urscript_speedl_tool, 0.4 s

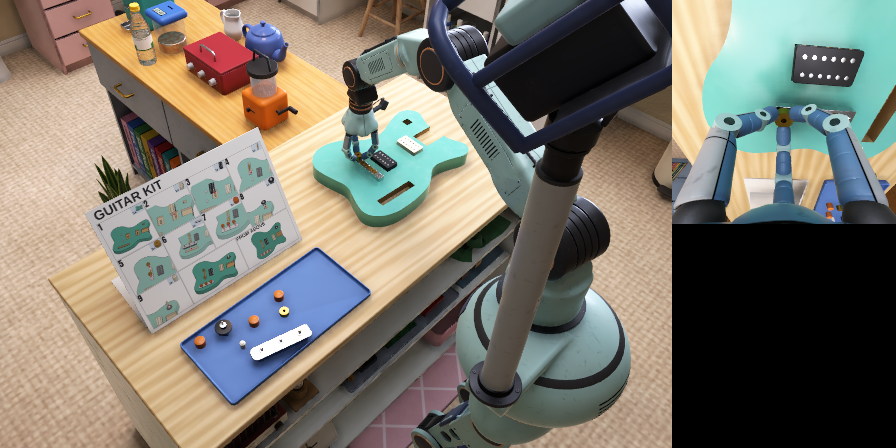R 72 1027 1200, 0 100 0, 25 0 -97, 16, tips 0 -16 146, 14 8 147, -15 8 146. Base. Camera 1105, 1 74 68, 100 -1 0

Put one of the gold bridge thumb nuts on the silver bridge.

speedl(in_tool([0.000, -0.001, 0.006, 0.00, 0.00, 0.24]), a=5)
rq_move(253)
set_thumb([0.000, 0.000, 0.000])
set_index([0.000, 0.000, 0.000])
set_middle([0.000, 0.000, 0.000])
set_base([0.000, 0.000, 0.000])
